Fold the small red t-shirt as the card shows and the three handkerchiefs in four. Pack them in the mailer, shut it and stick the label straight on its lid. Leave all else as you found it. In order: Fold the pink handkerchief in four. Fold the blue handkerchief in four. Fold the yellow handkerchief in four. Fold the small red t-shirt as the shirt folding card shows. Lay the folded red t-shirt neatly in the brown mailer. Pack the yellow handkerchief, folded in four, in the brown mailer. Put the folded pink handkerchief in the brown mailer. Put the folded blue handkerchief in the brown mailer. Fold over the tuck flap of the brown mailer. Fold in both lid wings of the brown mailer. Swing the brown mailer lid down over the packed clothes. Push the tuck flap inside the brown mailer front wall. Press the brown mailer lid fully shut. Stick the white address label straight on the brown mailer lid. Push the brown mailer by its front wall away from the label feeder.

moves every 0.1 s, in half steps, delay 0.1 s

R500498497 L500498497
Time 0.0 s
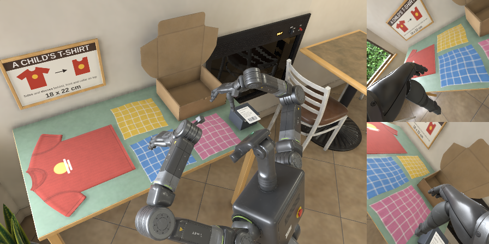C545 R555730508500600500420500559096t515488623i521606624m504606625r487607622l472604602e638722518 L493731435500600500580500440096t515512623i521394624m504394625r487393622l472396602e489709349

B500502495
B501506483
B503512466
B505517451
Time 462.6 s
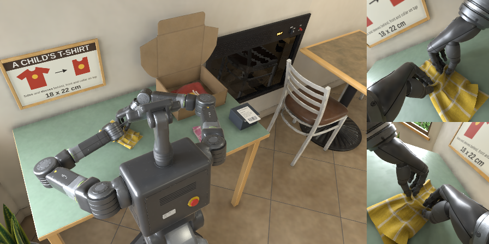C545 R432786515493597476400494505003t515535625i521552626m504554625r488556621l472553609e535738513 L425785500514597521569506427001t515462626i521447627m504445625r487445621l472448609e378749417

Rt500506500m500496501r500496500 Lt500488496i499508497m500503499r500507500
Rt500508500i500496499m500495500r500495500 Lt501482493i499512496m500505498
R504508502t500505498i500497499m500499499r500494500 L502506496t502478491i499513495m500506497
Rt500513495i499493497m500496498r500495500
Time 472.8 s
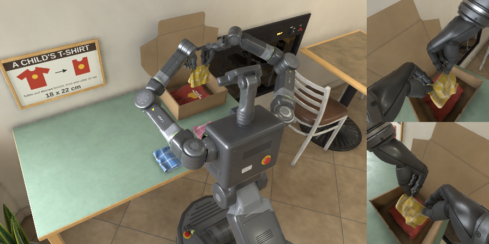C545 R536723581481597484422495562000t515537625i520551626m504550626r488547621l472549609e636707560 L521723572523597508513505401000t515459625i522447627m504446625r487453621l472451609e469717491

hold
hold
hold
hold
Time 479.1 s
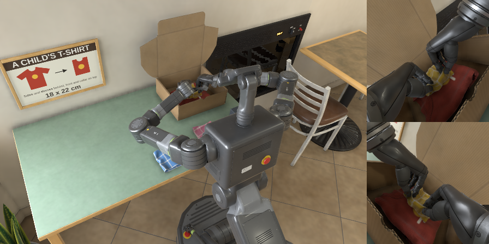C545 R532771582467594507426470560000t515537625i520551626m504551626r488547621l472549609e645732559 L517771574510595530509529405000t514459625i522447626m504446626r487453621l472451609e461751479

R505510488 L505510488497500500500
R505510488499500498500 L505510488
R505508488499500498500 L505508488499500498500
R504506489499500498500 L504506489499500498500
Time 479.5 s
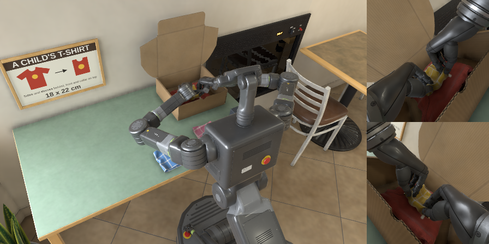C545 R533774580468595505425472560000t515537625i520551626m504551626r488547621l472549609e645733559 L519774572510595529509528404000t514459625i522447626m504446626r487453621l472451609e461752478

R505506490 L504504489499500498500
R505504490497500500500 L503504492499500498500
R505502490 L503504492
R503502492 L503504492499502498500
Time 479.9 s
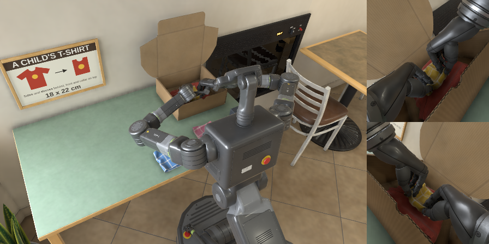C545 R534775578469595504425473561000t515537625i520551626m504551626r488547621l472549609e647734558 L520775570511595528510527404000t514459625i522447626m504446626r487453621l472451609e461753478

R503502492499500498500 L502502490
R501502492 L502500490499500498500
R502500493 L502500493
R502500493 L502500493
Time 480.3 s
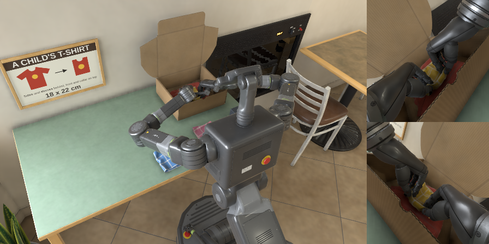C545 R535776577469595503425474561000t515537625i520551626m504551626r488547621l472549609e647734558 L520776569512596527509526404000t514459625i522447626m504446626r487453621l472451609e461754477

hold
hold
L499498498
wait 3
R502498496497500497500 L500498494497500500500e498490501
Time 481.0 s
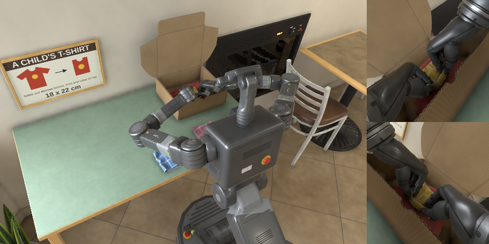C545 R535776577469595503425474561000t515537625i520551626m504551626r488547621l472549609e647734558 L521776568512596527509526404000t514459625i522447626m504446626r487453621l472451609e461754477

R502498493495500497500 L502498493495500497500
R502498493493500495500 L500500494493500495500
R502500493493500495500 L502502493490500495500
R502500493492500494500 L503500492490500495500
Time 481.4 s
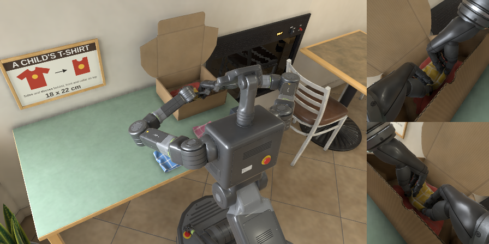C545 R535776576472596499425478562000t515537625i520551626m504551626r488547621l472549609e646733558 L521777567514596523510521403000t514459625i522447626m504446626r487453621l472451609e461753478

R503502492489500494500 L503500492492500494500
R503500492489500494500e495486504 L503500492491500492500
R503500492489500494500 L503500492489500494500
R503500492489500494500 L503500492489500494500
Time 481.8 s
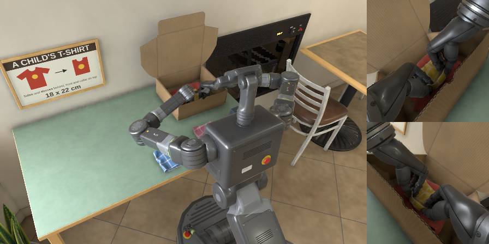C545 R536777574476597492424486563000t515537625i520551626m504551626r488547621l472549609e645731559 L522777566519597515511514402000t514459625i522447626m504446626r487453621l472451609e462752478

R503500492489500494500 L503500492489500494500
R502500493492500494500 L502500493490500495500
R502502493492500494500 L500500494493500495500
R502502493493500495500 L500500494493500495500
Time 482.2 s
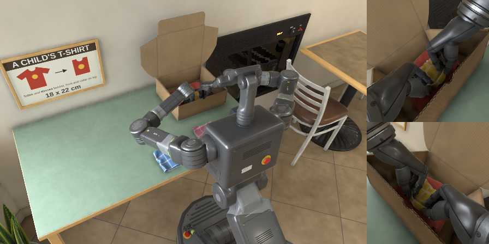C545 R537778573480597485423494564000t515537625i520551626m504551626r488547621l472549609e644730559 L523778565523597508511506401000t514459625i522447626m504446626r487453621l472451609e462752479

R502500496495500497500 L500500494493500495500
hold
hold
hold
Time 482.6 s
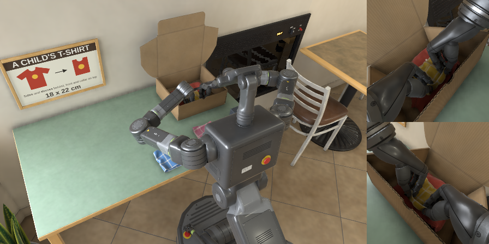C545 R537778572482597482423498564000t515537625i520551626m504551626r488547621l472549609e644730559 L523778564525597505511502401000t514459625i522447627m504446626r487453621l472451609e462752479

hold
hold
L499500498
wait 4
R499498498t502520493i500488496m500495498r500501500l500501500 L499498498t501492497i498508497r500499500l500499500
R497498500t501514495i501493497m500498498r500503500l500503500 L498498501t501495498i499504498m500501499r500497500l500497500
R496498501t500501498i501505499m500506499r500507500l500508500 Lt501505499i499496499m500496500r500489501l500491500
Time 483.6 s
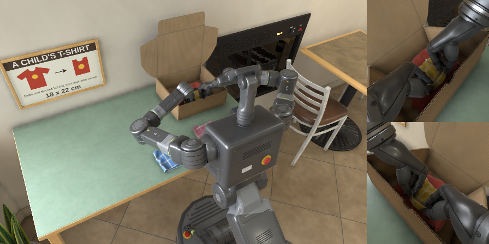C545 R537778572482597482423498564000t515537625i520551626m504551626r488548621l472550609e644730560 L523778564525597505511502401000t514459625i522447626m504446625r487452621l472450609e463752480

R496496501t500503499i500502500m500502499l500505500 L498496501t501502500i499499499m501500500r500493500l500494500
R497492500t500497500i500508500m500507500r500508500l500508500 L497492500t501508500i499493499m501494500r500490500l500492500
R499490498t500491500i500512499m500510500r500511500l500510500 L497490500t500509500i500491500m500492500r500492500l500490500
Rt500491499i500509499r500509500 Lm500493500r500492500l501493500
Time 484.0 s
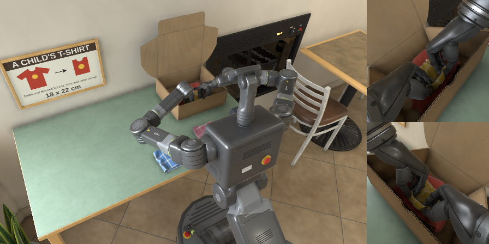C545 R537778573482597481423498564006t515537625i521557626m504557625r488556621l472558609e643730560 L523778565525597505511502401007t515464624i521442625m504442625r487442621l472441609e463751480

Rt500495500m500505500r500506500l500506500 L500496497t500504500l500495500
Li500499500m500499500l500498500
Ri500499500
R502494499i500499501 L500496497
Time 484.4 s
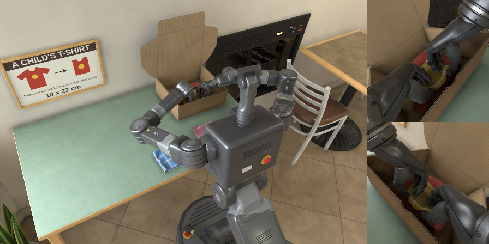C545 R537777573482597482423498564020t515530625i521564625m504564625r488564621l472566609e643730560 L523777565525597505511502401019t515470624i521436625m504436625r487436621l472434609e463751480

R500484500 L497484497
R500470500 L496470498
R501458502 L495458497
R504452502t500498500i500502500m500502500r500502500l500502500 L493450495t500502500i500498500m500498500r500498500l500498500
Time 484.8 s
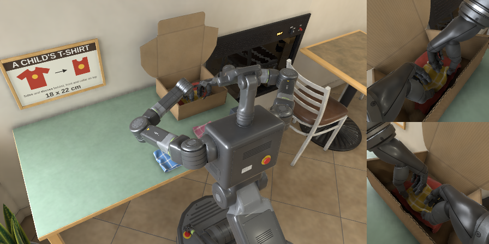C545 R537772574482597482423498564019t515530625i521563626m504564625r488564621l472566609e643728560 L522772565525597505511502401019t515470624i521436625m504436625r487436621l472434609e462749481

R508448503 L491446492e491466505
R511444504 L485444489t500503500i500497500m500497500r500498500l500497500
R514444504t500498500i500502500m500502500r500502500l500502500e507472496 L481444485r500498500l500497500
R517444504i500502500 L480444480t500502500i500498500m500498500r500497500l500497500
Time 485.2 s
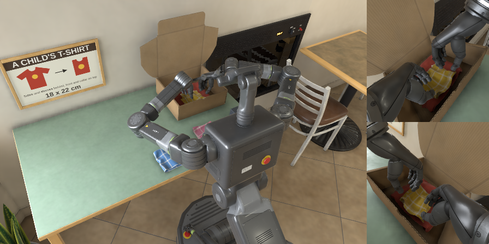C545 R539761575482597482423498564023t515528625i521566626m504566625r488566621l472568609e645723559 L519761563525597505511502401025t515473624i521433625m504433625r487433622l472431609e460742481

R518448506t500497500i500503500m500503500r500503500l500503500 L479448479t500502500i500498500m500498500
R520454504t500498500m500501500 L477456477t500503500i500497500m500498500r500498500l500498500
R520460504t500497500i500503500m500502500r500503500l500503500 L479462479m500498500r500498500
R517468504 L483470480
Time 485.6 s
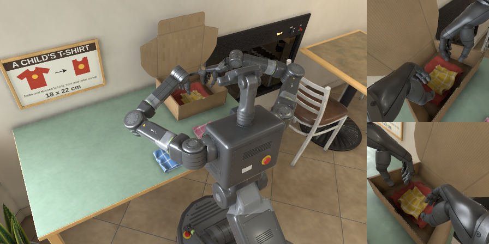C545 R544751576482597482423498564029t515525625i521569626m504568625r488569621l472571609e648719558 L515751559525597505511502401030t515476624i521430625m504431625r487430622l472428609e456737478

R508480501t500499500 L491482487
hold
R500498497
hold
L499498498 B499500500
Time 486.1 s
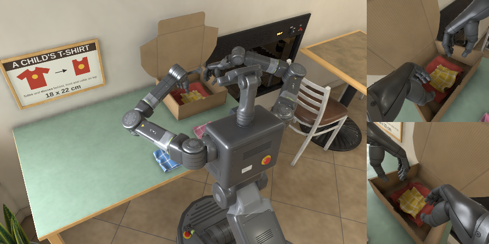C545 R545749577482597482423498564031t515524625i521570626m504570625r488571621l472573609e649719557 L514749558525597505511502401031t515476624i521430625m504430625r487429622l472428609e456736477

B492503500
B479508501
B465512501
B454516501
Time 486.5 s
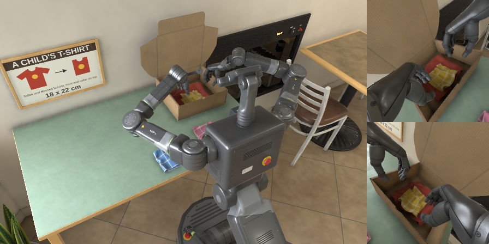C545 R546750572482597481423499564031t515524625i521570626m504570625r488571621l472573609e651719549 L514750553525597504511501401031t515476624i521430625m504430625r487429622l472428609e457736468

B448518502
B448518502
B453517502
B461514501
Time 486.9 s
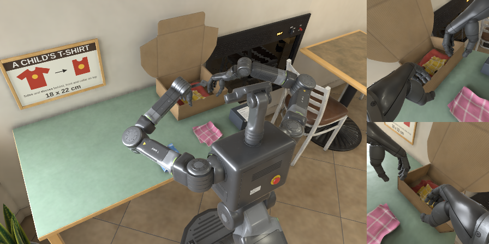C545 R550748546482597482423498564031t515524625i521570626m504570625r488571621l472573609e654719526 L519749527525597505512502401031t515476624i521430625m504430625r487429622l472428609e461736444

B474509501
B488504500
hold
hold
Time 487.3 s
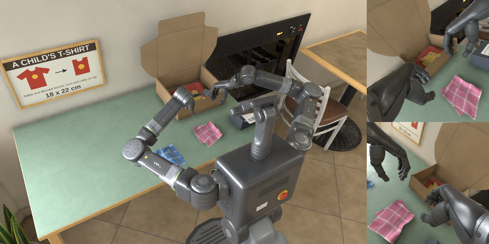C545 R552749536482597482423498563031t515524625i521570626m504570625r488571621l472573609e655719519 L520749517525597505512502401031t515476624i521430625m504430625r487429622l472428609e463737437

hold
hold
hold
hold
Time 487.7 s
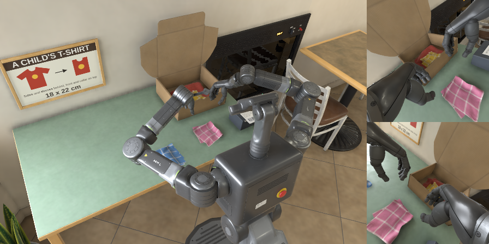C545 R551749538482597481423498564031t515524625i521570626m504570625r488571621l472573609e656719519 L520749518525597505512502401031t515476624i521430625m504430625r487429622l472428609e463736437

hold
hold
hold
hold
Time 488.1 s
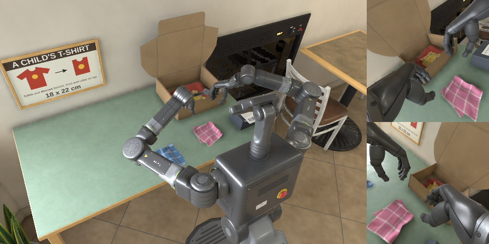C545 R551749537482597481423498563031t515524625i521570626m504570625r488571621l472573609e655719519 L520749518525597505512502401031t515476624i521430625m504430625r487429622l472428609e463736437

R500496494502494499500t500499500m500501500 L494498490501504502500t500501500m500499500l500499500
R499496493503490500500i500501500m500502500r500501500l500501500 L487498482501510502500i500499500r500499500l500498500
R496498490503486500500 L482498479500512503500m500499500
R496498490504484499500t500498500i500502500m500502500r500502500l500502500 L482498476500514503500t500502500i500498500m500498500r500498500l500498500
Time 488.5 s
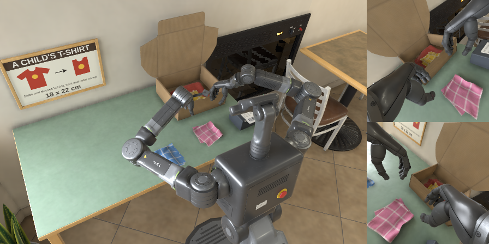C545 R551749537483597482420497560033t515523625i521571626m504571625r488571621l472573609e655719519 L519749516525597504508502400032t515477624i521430625m504429625r487429622l472427609e461737434

R498498489503482497500 L481498475501516504500
R497500487503482497500t500498500l500502500 L481500472501518504500t500503500i500498500m500498500r500498500l501498500
R495500485504480499500i500501500m500501500r500501500 L478500469501518504500
R496500483506478498500t500498500i500502500m500502500r500502500l500502500 L477500467501518504500t500502500i500498500m500498500r500498500l500498500
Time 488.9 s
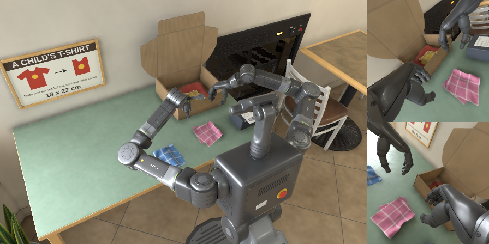C545 R551749535487598482412497548036t515521625i521572626m504572625r488573621l472575609e654720519 L514750511522598502496503400037t515479624i521427625m504427625r487427622l473425609e457738429

R496500483506476498500 L475500466500520506500
R494502481506476498500t501498500 L477500464500522506500t501502500i500498500m500498500r500498500l500498500
R494502481506474498500t501498500i500502500m501502500r500502500l501502500 L477502462501522504500l500498500
R493502480504474499500 L476502460502524506500t500503500i500498500m500498500r500498500l500497500
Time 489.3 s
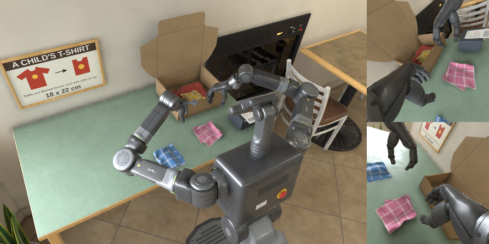C545 R550750531492598485405497532040t515520625i521574626m504574625r488575621l472577609e652721520 L509750504518598499480503402041t515481624i521425625m504425625r487425622l472423609e454739422

R493502480504474499500t500497500i500502500m500502500r500502500l500503500 L475502459501524507500i500498500m500498500
R492504478506472498500 L477504459500524506500t500502500i500498500m500498500r500498500l500498500
R490506477506470498500t500497500i500502500m500502500r500502500l500502500 L479506457500524506500t500502500i500498500m500498500r500498500
R492508478507470499500r500502500e481500506 L479508457502526506500t500502500i500498500m500498500r500497500l500498500
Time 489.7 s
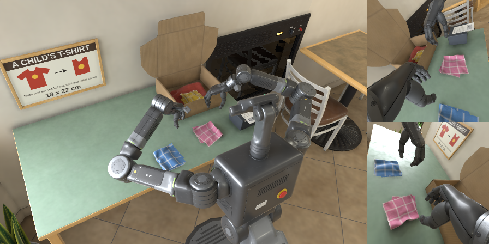C545 R549751527496599487401498512045t515517625i521576626m504577625r488577621l472580609e649722521 L504751495513599497463502407045t515483624i521423625m504423625r487423622l472420609e451740414

R492512475506470500500t500498500i500502500m500502500r500503500l500502500 L479512457504528505500t500502500i500498500
R492518475507468502500i500502500m500502500 L479520457504528505500t500502500i500498500m500498500r500498500l500498500
R490528477507466502500t500498500i500502500m500502500r500502500l500502500 L482526458504526505500
R490532477506468500500i500502500m500502500 L483530459502526506500t500502500i500498500m500498500r500498500l500498500
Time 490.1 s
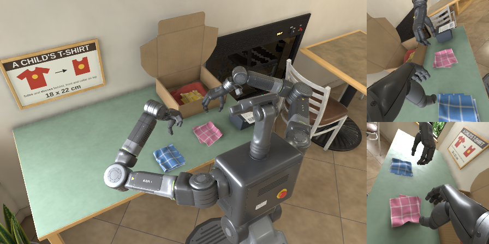C545 R547755523498600492401497488049t515515625i521579626m504579625r488580621l472582609e646724522 L499755486509600498445503416050t515486624i521421625m504420626r487420622l472418609e449742405

R489534475506470500500t500498500m500502500r500502500l500502500 L484534461502526506500
R490536477504470502500t500498500i500502500m500502500r500502500l500502500 L487536461504524505500t500502500i500498500m500498500l500498500
R490536477504472502500 L488536462504522505500
R492534478504476502500t500498500i500502500m500501500r500501500l500501500 L488534465503522503500t500502500r500499500
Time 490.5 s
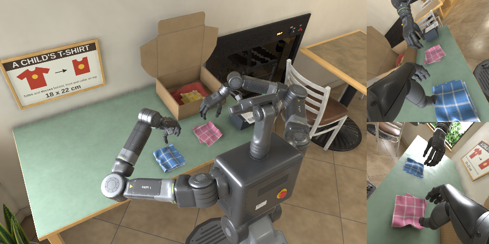C545 R544763518499600495406497466054t515513625i521581626m504581625r487582621l472584609e642729523 L496763478505600499431503428054t515488624i521419625m504418625r487418622l472416609e448745396

R493532480504478502500m500501500r500501500 L491532468503520503500i500499500
R491530481504480502500m500501500r500501500l500501500e484510503 L494532471503518503500i500499500m500499500r500498500l500499500e498502470
R493528482504480502500 L495530473501516504500
R495524485504484502500 L494524478500512503500
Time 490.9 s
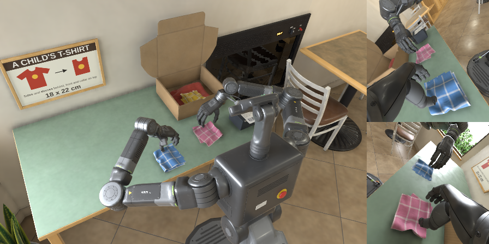C545 R542770514499600498413498451056t515511625i521582626m504582625r487583621l472585609e638731524 L493770472502600501421502439056t515489624i521418625m504418625r487417622l472415609e448746389

R498514491503490500500 L497512487501508502500
L500502494
R502498499500500500500
hold
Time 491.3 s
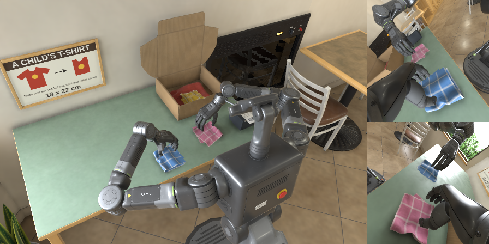C545 R541773513499600499416498445056t515511625i521582626m504583625r487583621l472586609e637732524 L493773469501600501418502443057t515489624i521418625m504417625r487416622l472414609e448746387

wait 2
R503498500 L503498500
hold
L503498500
hold
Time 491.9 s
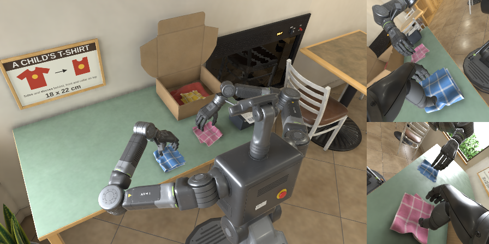C545 R542773513498600499416498446056t515511625i521582626m504583625r487583621l472586609e637733524 L493773470501600501418502443057t515489624i521418625m504417625r487416622l472414609e448747387

hold
R504506499 L504506499
R507516499 L504516499500502500500
R507526499 L506524498
R507530499 L507530499500502500500
